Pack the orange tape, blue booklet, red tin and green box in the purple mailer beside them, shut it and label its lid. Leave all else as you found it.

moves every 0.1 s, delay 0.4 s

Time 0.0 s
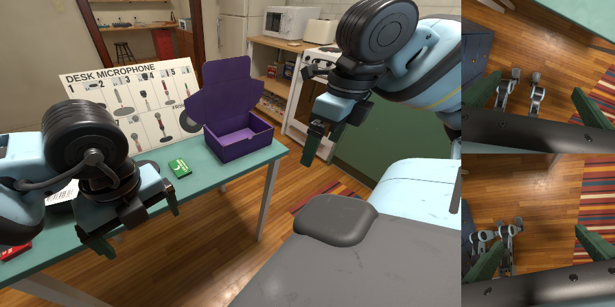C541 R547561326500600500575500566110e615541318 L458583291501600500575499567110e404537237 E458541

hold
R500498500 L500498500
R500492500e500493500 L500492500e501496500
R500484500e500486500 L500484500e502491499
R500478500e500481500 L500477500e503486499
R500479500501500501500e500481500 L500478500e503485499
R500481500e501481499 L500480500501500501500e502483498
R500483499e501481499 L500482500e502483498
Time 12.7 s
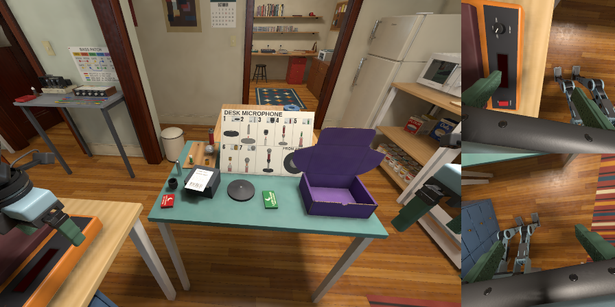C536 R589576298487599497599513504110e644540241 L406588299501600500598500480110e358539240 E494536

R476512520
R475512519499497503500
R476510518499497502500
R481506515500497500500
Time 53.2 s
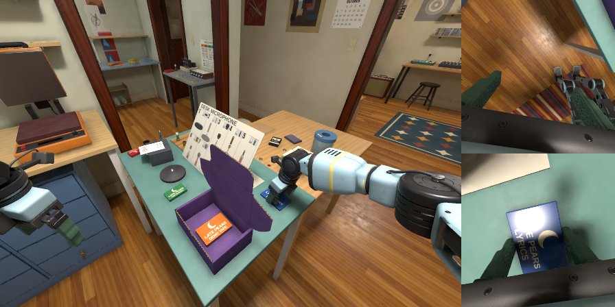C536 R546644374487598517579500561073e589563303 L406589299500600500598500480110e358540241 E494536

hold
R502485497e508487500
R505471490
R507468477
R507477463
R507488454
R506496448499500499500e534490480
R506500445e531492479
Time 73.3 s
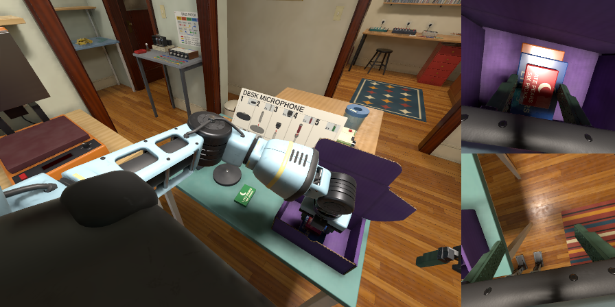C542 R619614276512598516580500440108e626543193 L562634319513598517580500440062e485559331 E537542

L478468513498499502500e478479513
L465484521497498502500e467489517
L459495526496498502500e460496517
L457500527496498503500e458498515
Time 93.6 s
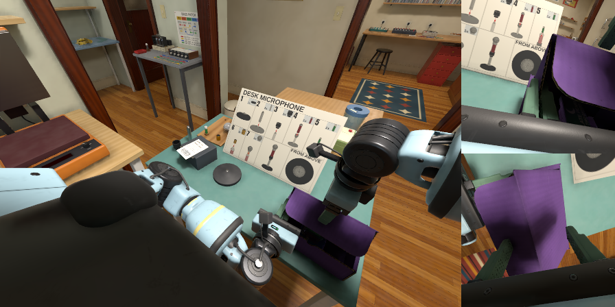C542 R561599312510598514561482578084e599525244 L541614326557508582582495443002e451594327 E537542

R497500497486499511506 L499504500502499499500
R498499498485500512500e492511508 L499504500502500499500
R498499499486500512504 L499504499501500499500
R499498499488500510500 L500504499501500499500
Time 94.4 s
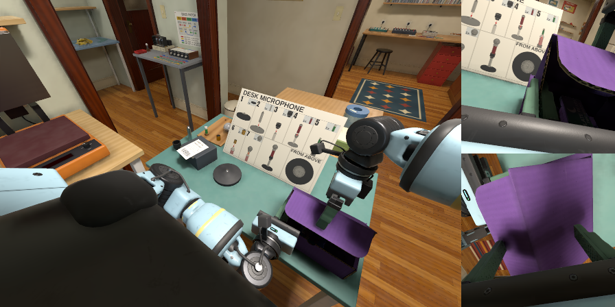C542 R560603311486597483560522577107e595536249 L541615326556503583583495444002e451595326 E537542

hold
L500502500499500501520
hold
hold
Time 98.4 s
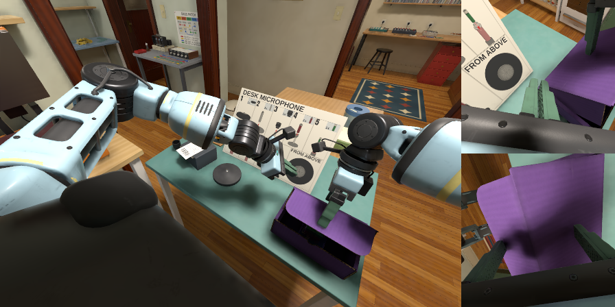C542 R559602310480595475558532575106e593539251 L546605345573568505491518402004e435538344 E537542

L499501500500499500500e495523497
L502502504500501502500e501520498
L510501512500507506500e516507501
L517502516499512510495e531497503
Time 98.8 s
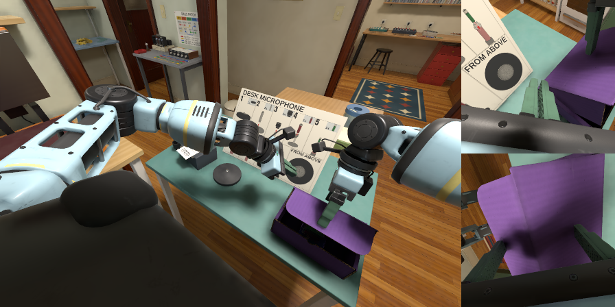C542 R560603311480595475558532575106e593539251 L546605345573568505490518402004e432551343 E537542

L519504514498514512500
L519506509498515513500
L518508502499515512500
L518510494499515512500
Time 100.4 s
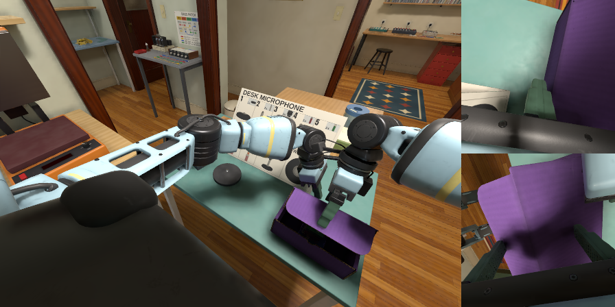C542 R560603310480595475558532575107e593539251 L570627337532590472440496420000e480562333 E537542

R500505500505500496490 L498500498
R500511500510500492477 L497500496
R500514499513500490500
R500515500514500489476e509489491
R500516500515500488500
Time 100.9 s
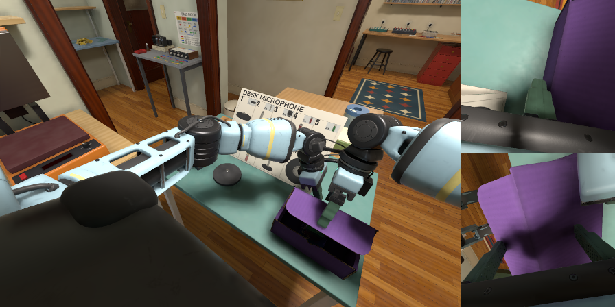C542 R560603310480595475558532575107e593539251 L570628337532590472440497420000e480562333 E537542

R501515501515500488489
R502514501514500489500
R502513501513500490500 L500500500
R501513500512501491500
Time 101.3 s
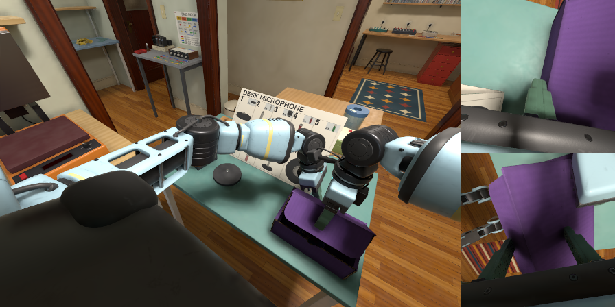C542 R560608311494600492561510579071e597536248 L569628336532591472440497420000e479562334 E537542

R499513498512501491504
R498513497511500492500e496497503
R497512497508500494515
R496508495502500498500
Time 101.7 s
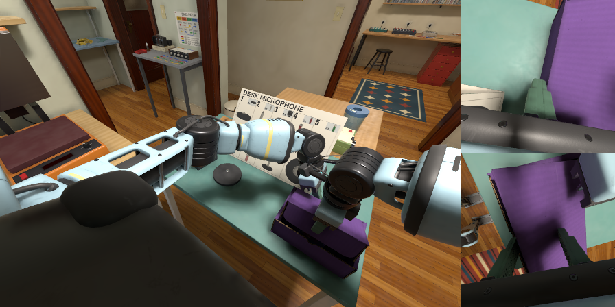C542 R560613311510599513560483578060e598533246 L569628336532591472440497420000e479562334 E537542

R495504492496500502516
R493504490494500504500
R494504492494500505500
R494509493492500506500
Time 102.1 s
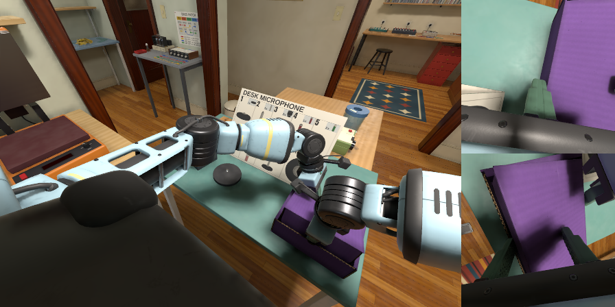C542 R559618309521594528558465574079e597532247 L569628336532591472440497420000e479562334 E537542

R496513494491500506500
R497517496492500506500
R498516497494500505500
R499510498496500503500
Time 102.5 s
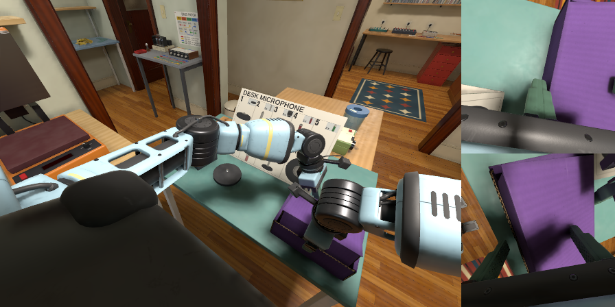C542 R556620306517596523559472576095e598533246 L569628336532590472440497420000e479562334 E537542

R499504499
hold
hold
R499491499e501493499 L499488507500501500500
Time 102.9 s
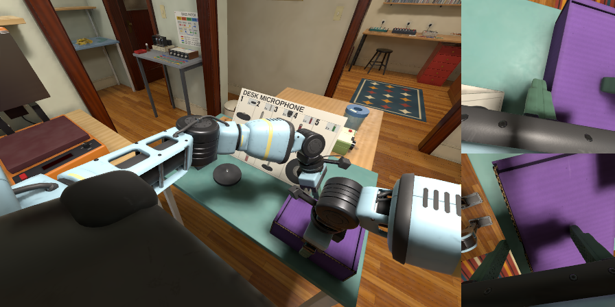C542 R555625304510599513561484578095e598539247 L569628335532590472440497420000e479562334 E537542

R499477498498500502495e503485496 L496474513500502500500
R503465500500500502500e506478491 L488461515
R507463499501499503477 L479458512502500500510
R515464499502499507500 L466469513507499499507
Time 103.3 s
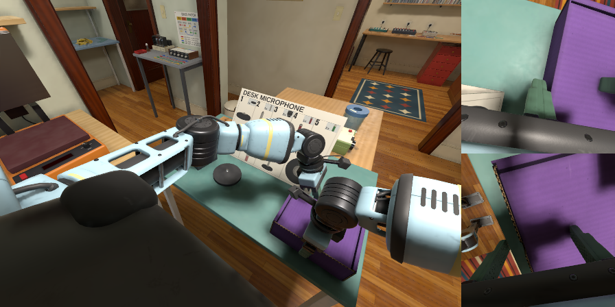C542 R555625304510599512561484578095e598539247 L569627336532591472440496420000e479562334 E537542

R524467498504499512472 L456484514511497498508
R530469498505498515500 L450496515514496498500e441485515
R532471498505498516469 L449500514516496498505e442486509
R533472498505499516500 L448503514516496498500e443490504
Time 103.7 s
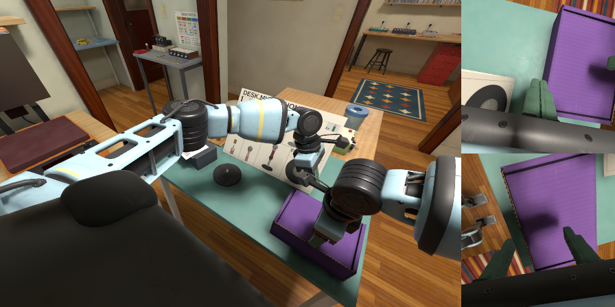C542 R557611304505599513561487578071e600531243 L563612342532591474439499421008e473555338 E537542

R532472499506499515478 L448503514516496497503e444493500
R527477498505499513500 L447505514516496498500
R522481499504499510500 L447503514516496498504
R512488500502499506500 L448502515516496497500
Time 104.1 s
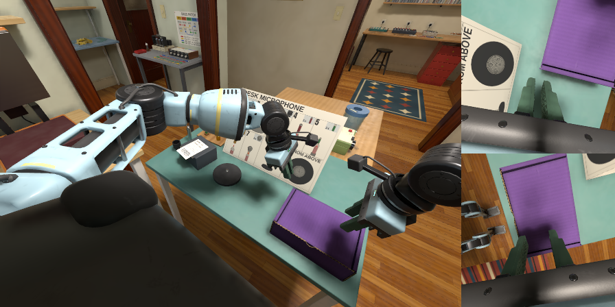C542 R572596303481596521561495579026e616531223 L538610349537593500445522420012e443547344 E537542

R504497500 L447503515516496498504
L446503515516496498500
L446503514516495498504
L446503514517495498500
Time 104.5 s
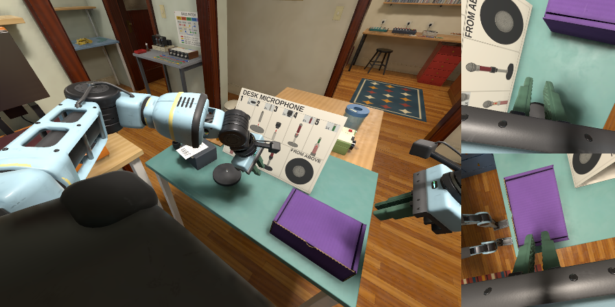C542 R581588302467591526561499579012e620534215 L518611353539589521450540423019e424546342 E537542

L447502514517496498503
L447501514516496498500
L446501514516496497504
L446502513517496497500
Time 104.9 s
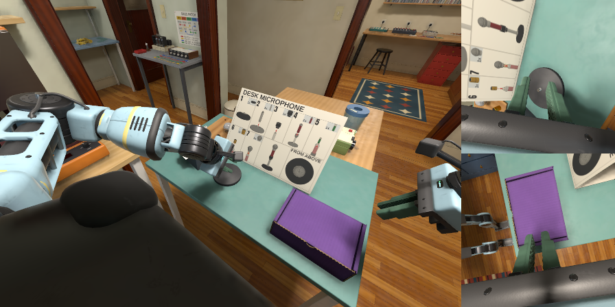C542 R581588302466590526560500580012e620534214 L495612359540580544457559432027e402548333 E537542

L446502513517495498504
Re500500499 L446501513517495498500e474493466
L447500513516496498500
L453500511514497498500
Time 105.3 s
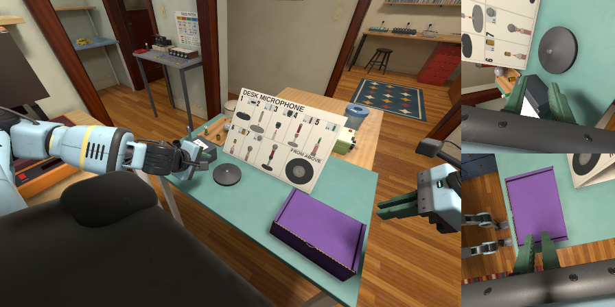C542 R581588302466590526560500580012e620534214 L472612365540565565463576446034e383548319 E537542

L463501508511498499500
L479500505507498499500
L493500502503499500503
hold
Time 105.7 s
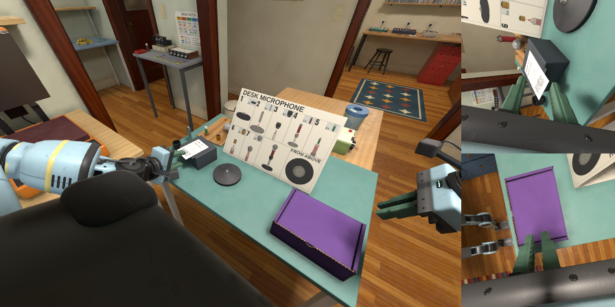C542 R581588302466590526561500580012e620535214 L450612371537546581470588464038e371545304 E537542

L501500500500500500500
hold
hold
L503510509502500499495
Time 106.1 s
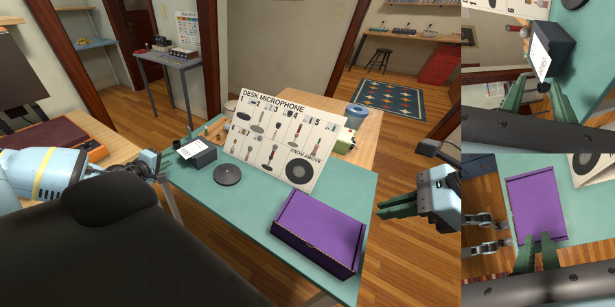C542 R581588302466590526560500580012e620535214 L442612372536538585471591471041e368544299 E537542

L506520518503499499491
L508524522503498499500
L508522521503498499500
L507515518502499499500
L506508515501500499494
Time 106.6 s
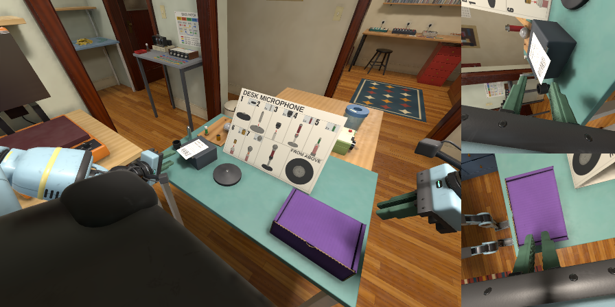C542 R581588302466590526561500580012e620535214 L444617376536536586472592473032e372546305 E537542

L506503515500500500500
L506502514
L504501509
hold
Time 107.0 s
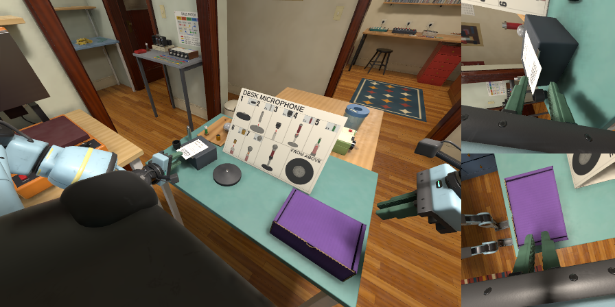C542 R581588302466590526560500580012e620535214 L446623383535532588474593476026e378549314 E537542

hold
L500499500500500500474
hold
R500500500
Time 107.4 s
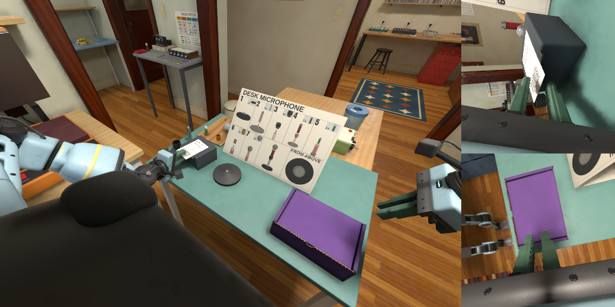C542 R581588302466590526560500580012e620535214 L448624388535533588474593476026e381550317 E537542

hold
hold
hold
hold
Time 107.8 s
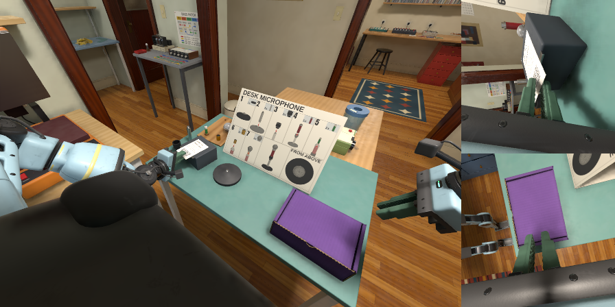C542 R581588302466590526560500580012e620535214 L448624388535533588474593476006e382550317 E537542

hold
R499500499 L499502499
R498500497e501495496 L499494498
R498499497e500494498 L497482495
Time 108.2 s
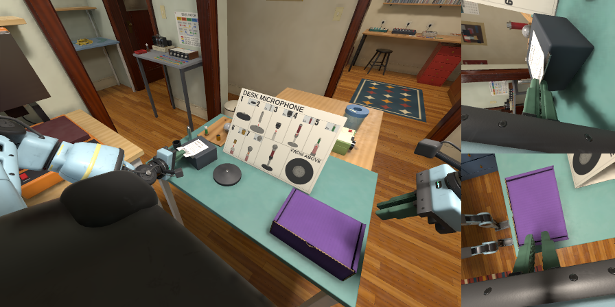C542 R581588302466590526560500580012e620535214 L448621389535530589476595478000e381550317 E537542

Re500498499 L494471491
L493466486
L498467484500502500500
L514473480500507500500
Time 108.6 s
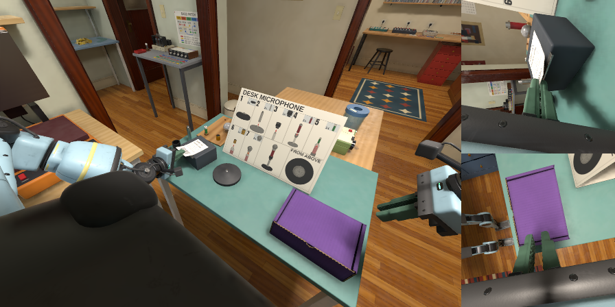C542 R580588301466590526561500580012e620534213 L448619388535532588475594476000e380549315 E537542

L531482476500512500500
L544490473500516500500
L550496472500517500500
L552499472500518500500
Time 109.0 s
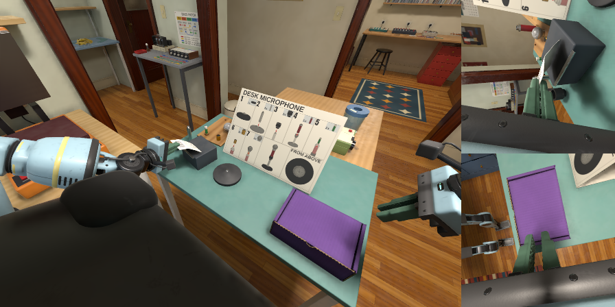C542 R580588301466590526560500580012e621534213 L447606382537533587474593476000e372546305 E537542

L552500472500518500500
L552499472501518500500
L552499472500518500500
L551499471500518500500
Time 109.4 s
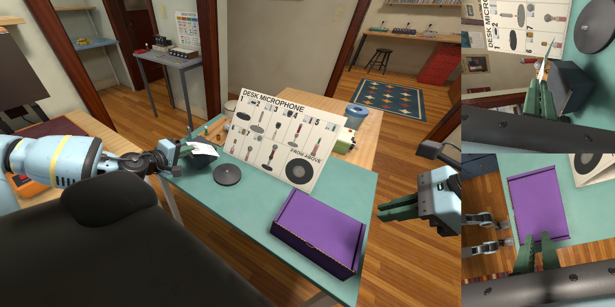C542 R580588301466590526560500580012e620534213 L466602370556533576469593483000e372545306 E537542

L551498471500518500500
L551499471500518500500
L550499471500518500500e531506526
L550499471500518500500
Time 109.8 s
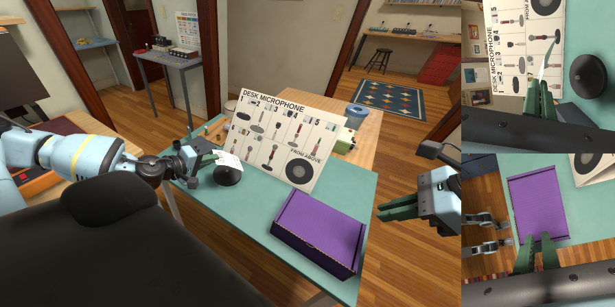C542 R580588301466590526560500580012e620534213 L488602359574533559465593492000e380548315 E537542

L550498471500518500500
L549498470500518500500
L549498470500518500500
L549498470500518500500
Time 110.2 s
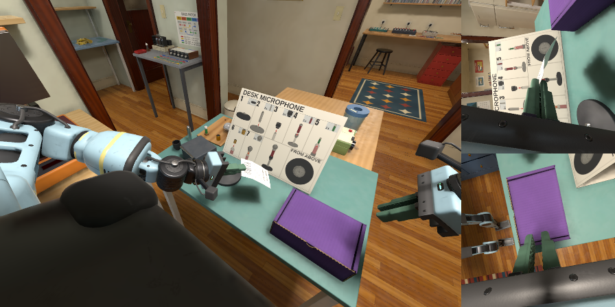C542 R580588301466590526560500580012e620533213 L510601346587533537464593502000e391551326 E537542

L549499470500518500500e548499518
L548499470500517500500
L547499471500517500500
L541499474499515500500
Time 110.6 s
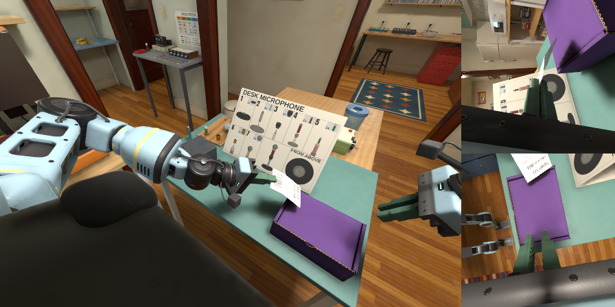C542 R580588301466590526560500580012e620533213 L532600333594533513466593511000e408553336 E537542

L532499480499512500500
L518499488500507500500
hold
hold
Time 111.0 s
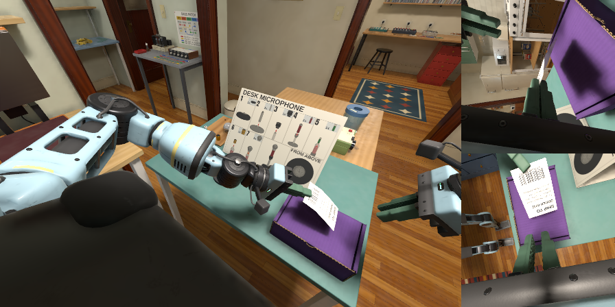C542 R580588301466590526560500580012e620533213 L552600321594532489470593520000e429553343 E537542

hold
R496512504 L500507501
R491525507 L500514501
R487533510 L499518501
